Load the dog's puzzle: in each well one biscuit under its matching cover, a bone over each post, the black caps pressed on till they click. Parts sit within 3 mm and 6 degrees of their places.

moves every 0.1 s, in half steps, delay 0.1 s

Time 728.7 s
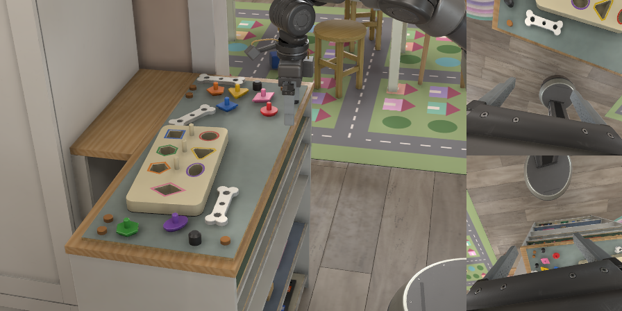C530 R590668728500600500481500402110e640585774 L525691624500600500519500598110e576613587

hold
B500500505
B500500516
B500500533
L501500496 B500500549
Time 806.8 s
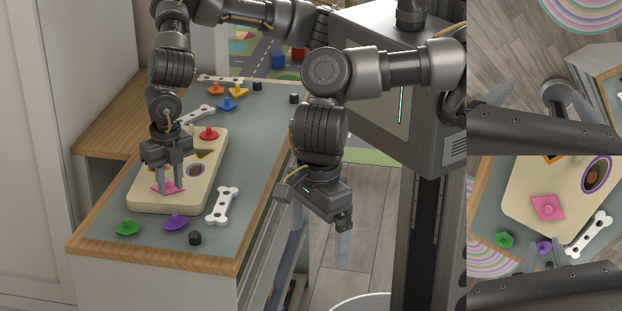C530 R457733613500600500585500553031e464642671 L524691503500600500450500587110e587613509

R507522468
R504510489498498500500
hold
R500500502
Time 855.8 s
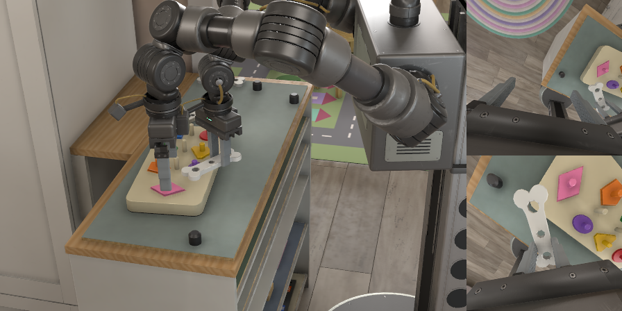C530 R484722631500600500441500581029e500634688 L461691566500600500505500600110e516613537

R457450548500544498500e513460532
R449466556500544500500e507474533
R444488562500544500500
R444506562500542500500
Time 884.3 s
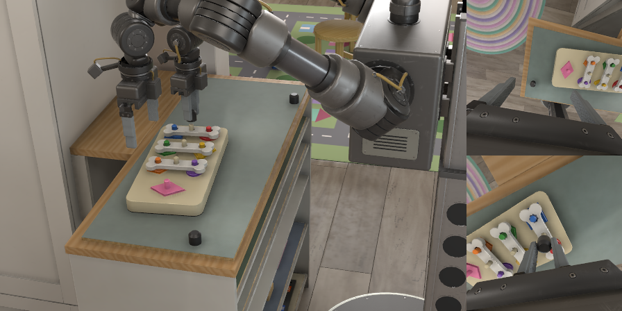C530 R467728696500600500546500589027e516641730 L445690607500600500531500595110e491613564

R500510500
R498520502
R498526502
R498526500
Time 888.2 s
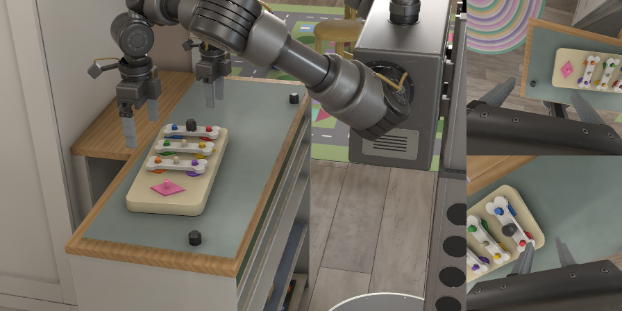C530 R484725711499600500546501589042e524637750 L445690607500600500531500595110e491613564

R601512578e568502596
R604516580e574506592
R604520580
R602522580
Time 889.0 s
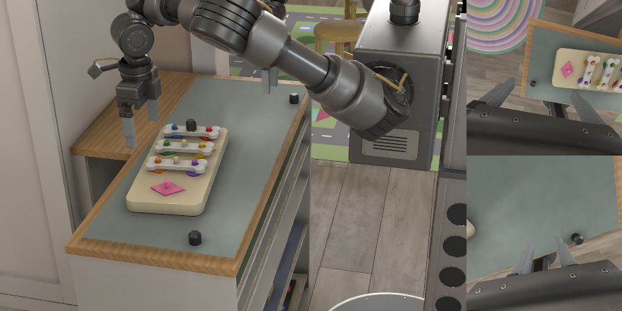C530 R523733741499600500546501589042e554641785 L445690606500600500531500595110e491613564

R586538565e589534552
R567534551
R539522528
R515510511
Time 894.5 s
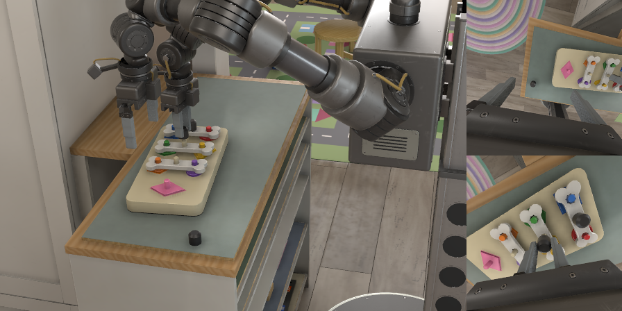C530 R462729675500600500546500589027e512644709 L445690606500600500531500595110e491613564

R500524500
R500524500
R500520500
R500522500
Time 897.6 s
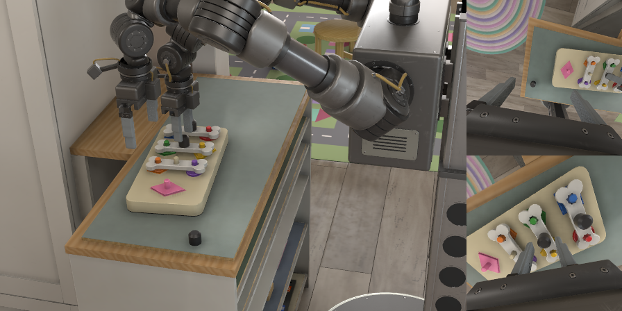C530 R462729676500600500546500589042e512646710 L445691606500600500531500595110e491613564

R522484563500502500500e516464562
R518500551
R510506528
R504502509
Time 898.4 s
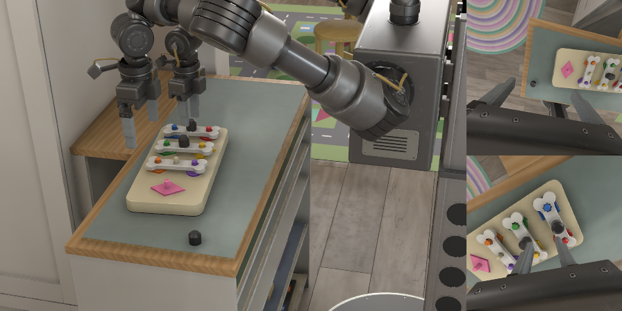C530 R466726687500600500547500588042e515639722 L445690606500600500531500595110e491613564

B500500511
B500500524
L501500496 B500500538
R499500496 B500500550
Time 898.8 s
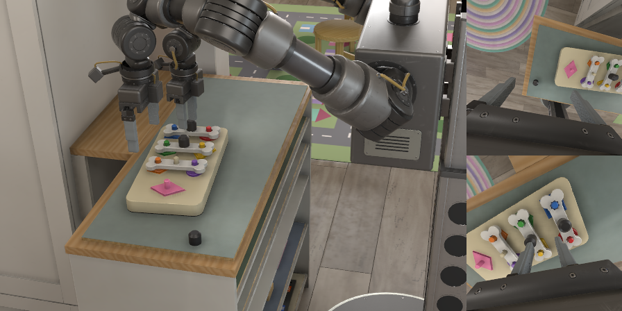C530 R464726681500600500543500590042e512639719 L447690600500600500527500596110e493613561

L501500494 B500500560
R501500496 B500500568
L502500498 B500500575
R502498498 B500500579
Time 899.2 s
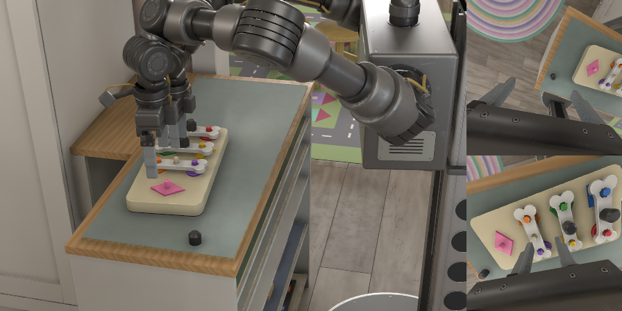C530 R459727656500600500526500596042e501639704 L457690573500600500510500599110e508613544

B500500581
L502498500 B500500582
B500500579
B500500575
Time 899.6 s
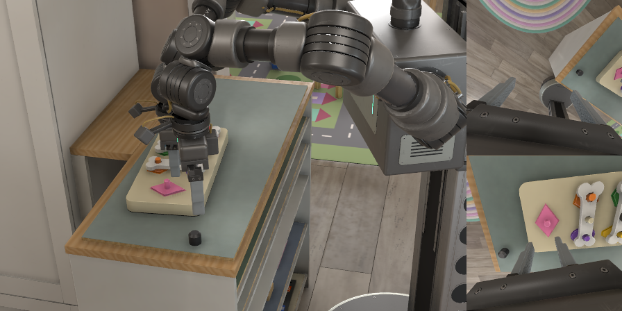C530 R460726624500600500504500600042e490639680 L477690542500600500487500599110e533613526

B500500569
B500500561
L498500502 B500500550
R498500502 B500500539
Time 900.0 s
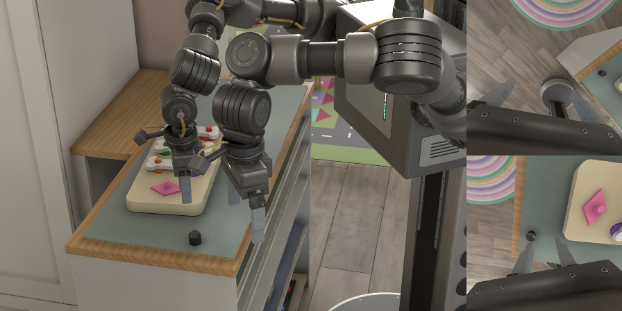C530 R466726598500600500485500599042e485639657 L498690521500600500469500595110e558613515

R499500504 B500500526
L497498505 B500500514
R497500505
hold
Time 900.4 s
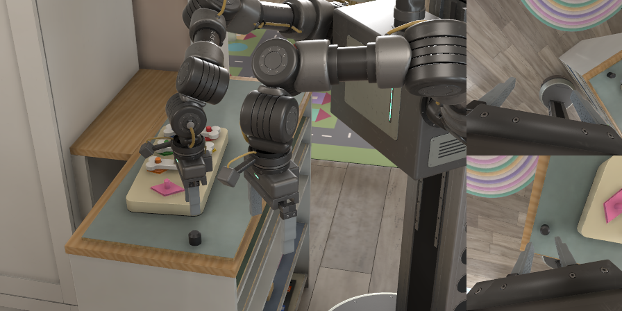C530 R470726589500600500478500598042e484639648 L506690515500600500462500593110e568613512

R498500502 L498500502
hold
hold
hold
hold
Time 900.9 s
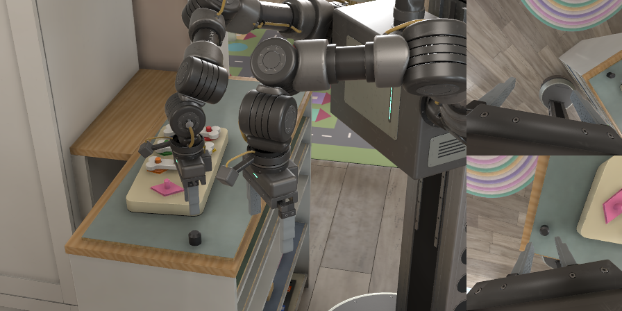C530 R469726590500600500478500598042e484639648 L506690515500600500462500593110e568613512

R500528502
R500556502
R500576502
R500574502
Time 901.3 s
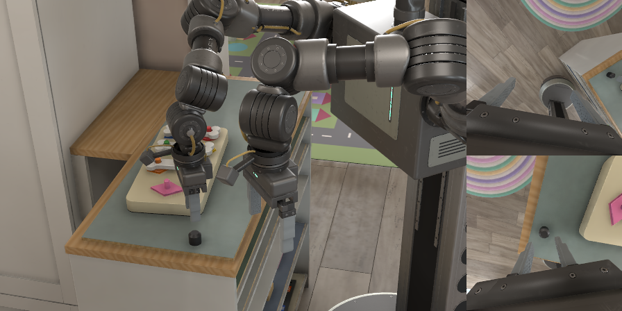C530 R469733590500600500478500598042e483642648 L506690515500600500462500593110e568613512

R500564502
R502552502
R500536500
R500526500
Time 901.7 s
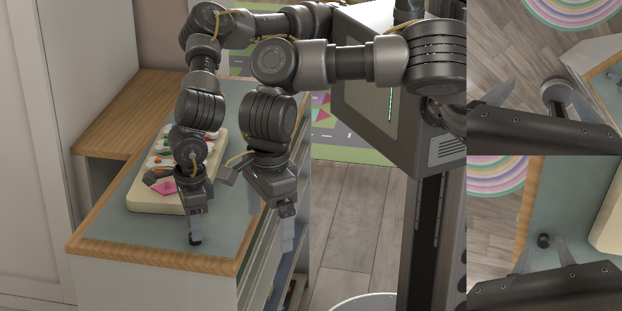C530 R469745590500600500478500598042e481651647 L506690515500600500462500593110e568613512

R500516500
R500506500
hold
hold
hold
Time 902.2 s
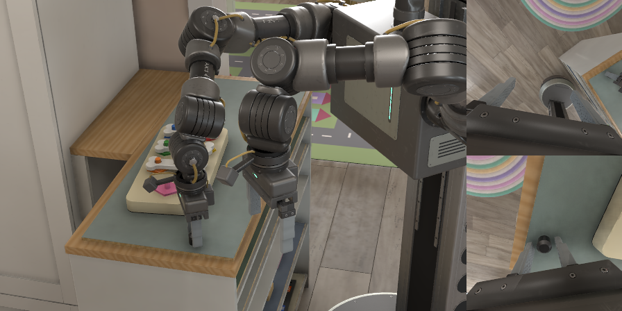C530 R469747590500600500478500598042e480653646 L506690515500600500462500593110e568613512

R500500500500500500475
hold
hold
hold
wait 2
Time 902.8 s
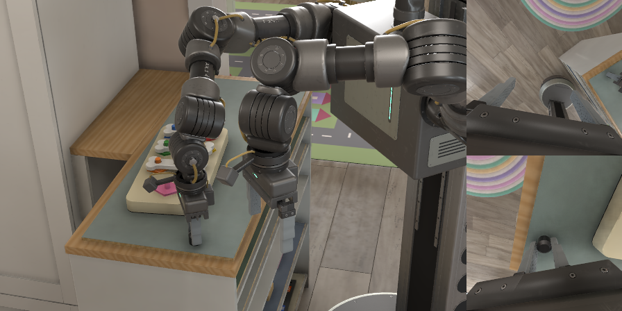C530 R469747590500600500478500598027e480653646 L506690515500600500462500593110e568613512

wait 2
R500478502
R498456509
R493436541
R487436579
R481442609e465444608
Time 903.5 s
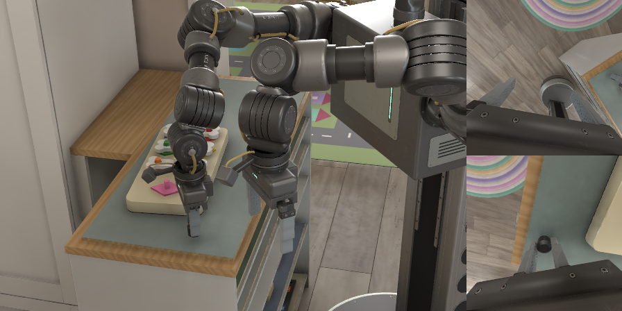C530 R469741592500600500478500598027e479649649 L506690515500600500462500593110e568613512

R479454619e468452616
R478464624e474460616
R478470624
R479474626
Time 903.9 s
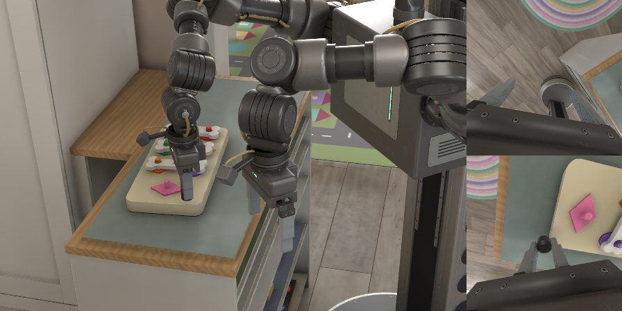C530 R465731614500600500478500598027e473639671 L506690515500600500463500593110e568613512

R479478626
R479486628
R478492624e505490614
R481504607
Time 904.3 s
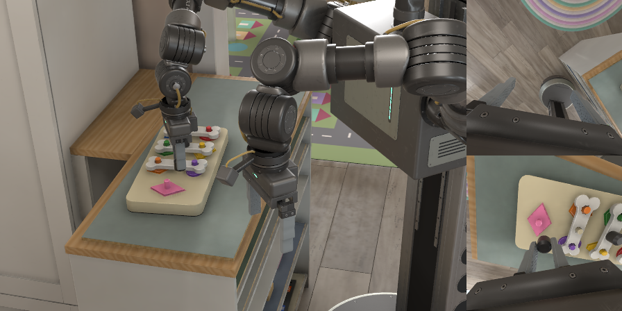C530 R461727637500600500478500598027e471636695 L506690515500600500462500593110e568613512

R487510579
R493510544
hold
R498500502
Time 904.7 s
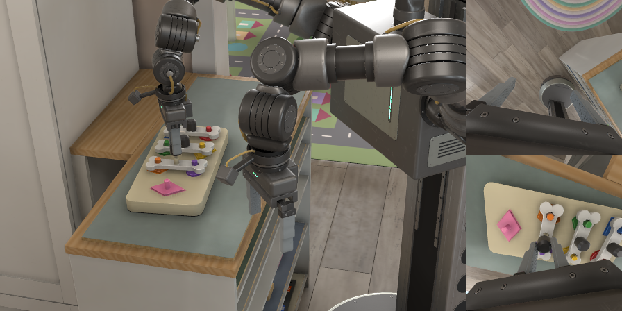C530 R458728654500600500478500598027e472636710 L506690515500600500462500593110e568613512

hold
R500500500
R500506500
R500514500
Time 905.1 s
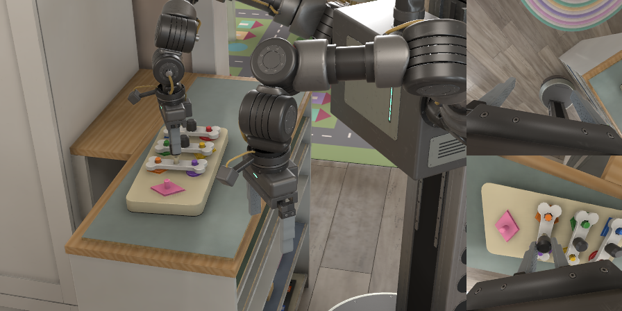C530 R458728655500600500478500598027e472636710 L506690515500600500462500593110e568613512

R500522498
R500524498
R500524500
R500520500
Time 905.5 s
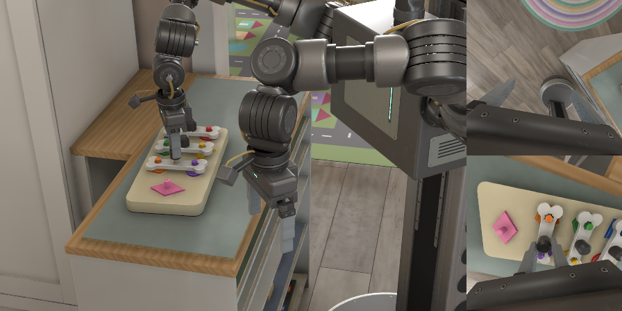C530 R458732654500600500478500598027e471639709 L506690515500600500462500593110e568613512

R500522502
R500524500
R500522500
R500524500
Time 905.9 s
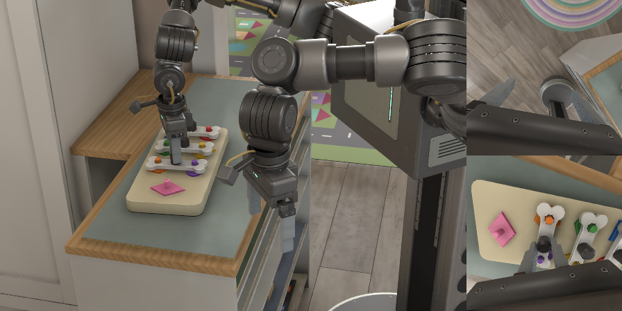C530 R458735654500600500478500598027e470641709 L506690515500600500462500593110e568613512

hold
hold
R500508500
R500498500
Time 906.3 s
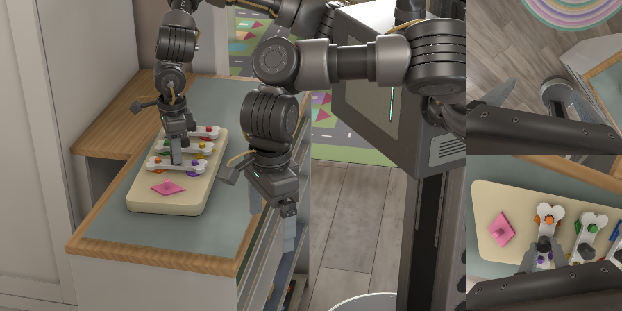C530 R458735654499600500478500598027e470641709 L506690515500600500462500593110e568613512

R500496500
R500494500
hold
hold
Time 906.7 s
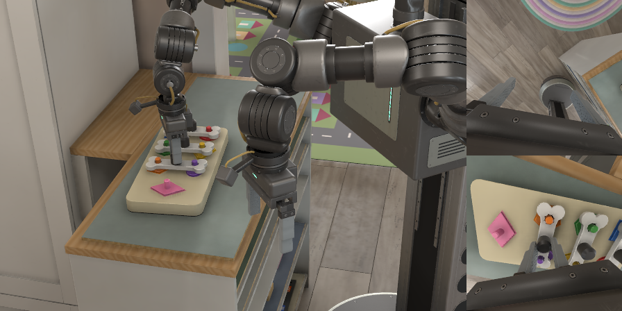C530 R458735654500600500478500598027e470641709 L506690515500600500462500593110e568613512

hold
R500500500
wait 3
R500500500500500500515
hold
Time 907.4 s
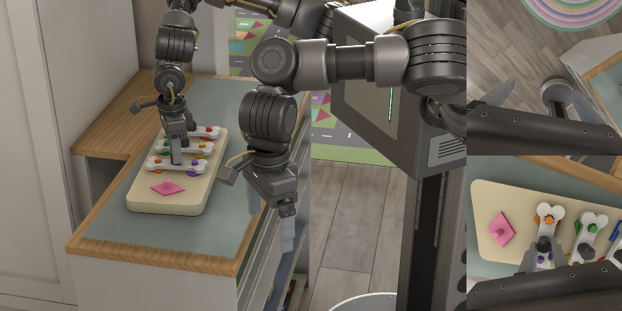C530 R458735654500600500478500598027e470641709 L506690515500600500462500593110e568613512

hold
hold
hold
hold
R500468500500500500518
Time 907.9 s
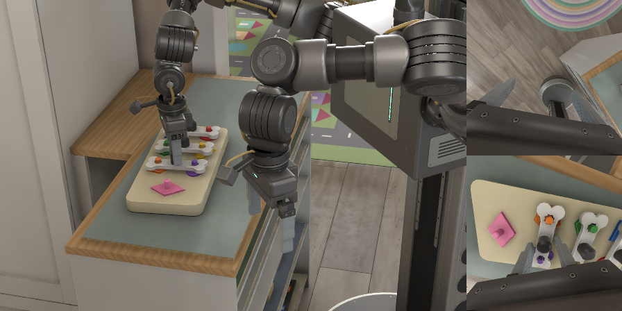C530 R458735654500600500478500598042e470641709 L506690515500600500462500593110e568613512

R502436500
R514406499
R530400497
R538396498e541422509
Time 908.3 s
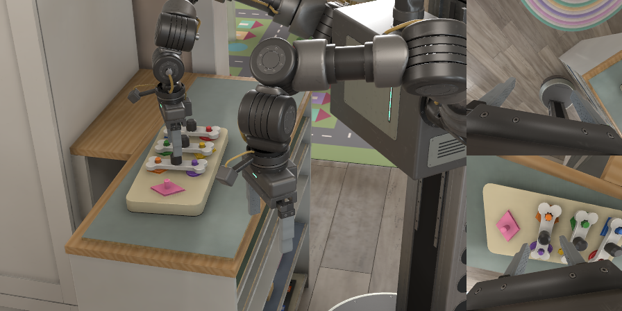C530 R458725654500600500478500598060e472635711 L506690515500600500462500593110e568613512

R538404498e546418504
R526436498e535440500
R512470499
hold
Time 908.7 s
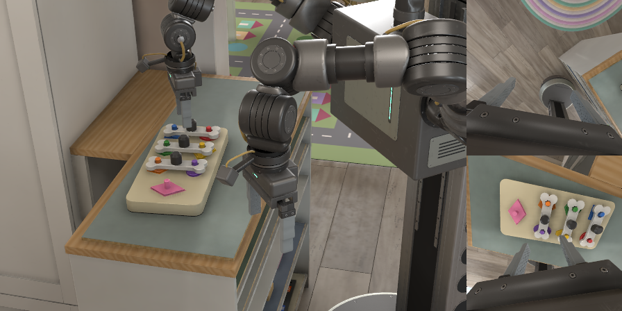C530 R465707654499600500478500598060e480621712 L506690515500600500462500593110e568613512

hold
hold
hold
hold
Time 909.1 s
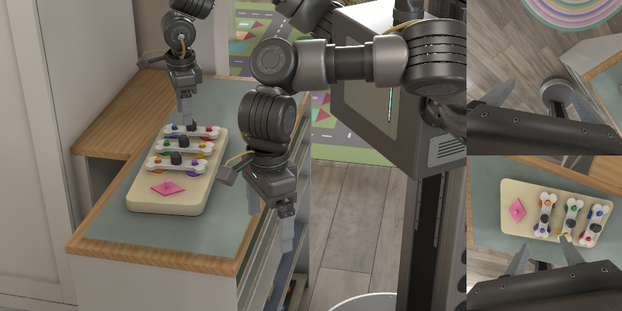C530 R465707654500600500478500598060e480621712 L505690515500600500462500593110e568613512

hold
R500500500
hold
hold
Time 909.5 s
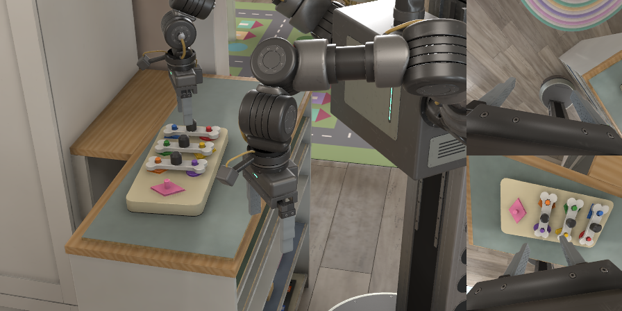C530 R465707654500600500478500598060e480621712 L506690515500600500462500593110e568613512

hold
hold
hold
hold
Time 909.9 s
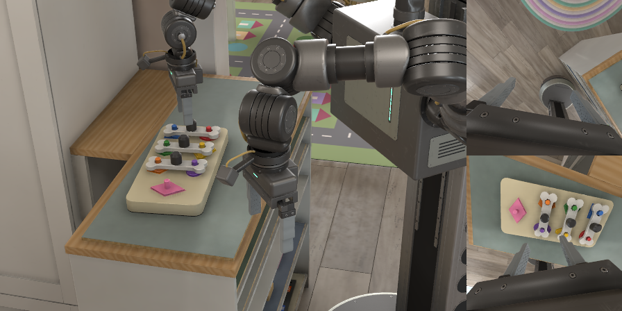C530 R465707654500600500478500598060e480621712 L506690515500600500462500593110e568613512

hold
hold
hold
hold
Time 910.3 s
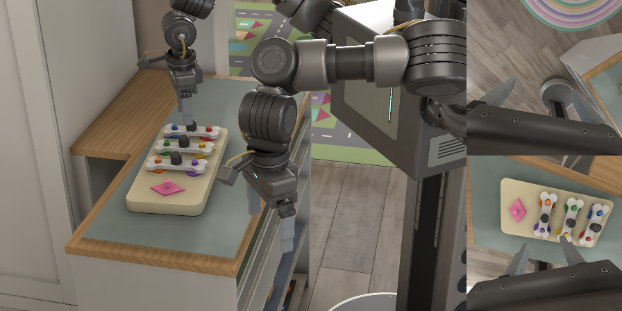C530 R465707654500600500478500598060e480621712 L506690515500600500462500593110e568613512

done
